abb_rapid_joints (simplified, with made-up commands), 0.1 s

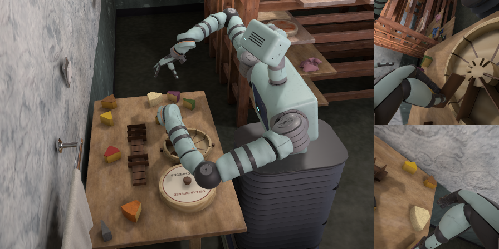R joints 97 109 -76 130 -130 83 -133, 462 -367 196, 0 0 -100, 94 -34 0, 81, tips 13 -10 103, 18 89 104, 3 90 105. L joints 79 30 -54 95 113 -77 -33, 464 -87 99, 24 -20 -95, 53 85 -5, 0, tips 13 -35 105, 14 -46 106, 5 -37 55. Torso joints 175. Base. Camera 550 1127 1098, -9 -78 -62, -99 13 -2
T_ROB_R: MoveAbsJ [96.6,108.9,-76.2,130.5,-130.2,82.5,-133.2], v10, fine, tool0;
T_ROB_R: g_MoveTo 80.6;
T_ROB_R: Set_thumb [12.6,-10.3,103.3];
T_ROB_R: Set_index [17.8,89.0,104.3];
T_ROB_R: Set_middle [3.4,89.6,105.3];
T_ROB_L: MoveAbsJ [79.0,29.7,-53.9,95.2,113.1,-77.2,-33.1], v10, fine, tool0;
T_ROB_L: g_MoveTo 0.0;
T_ROB_L: Set_thumb [12.6,-34.7,104.6];
T_ROB_L: Set_index [13.5,-45.8,105.9];
T_ROB_L: Set_middle [5.5,-36.8,55.3];
Set_torso [175.3];
Set_base [0.0,0.0,0.0];

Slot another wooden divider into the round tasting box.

T_ROB_R: MoveAbsJ [96.6,108.9,-76.2,130.5,-130.3,82.6,-133.2], v10, fine, tool0;
T_ROB_L: MoveAbsJ [78.5,29.7,-53.9,95.7,113.9,-77.6,-34.0], v50, fine, tool0;
T_ROB_L: g_MoveTo 0.1;
T_ROB_L: Set_thumb [13.7,-42.8,102.0];
T_ROB_L: Set_index [14.7,-38.3,103.0];
T_ROB_L: Set_middle [5.4,-36.8,56.0];
Set_base [0.0,0.1,0.0];
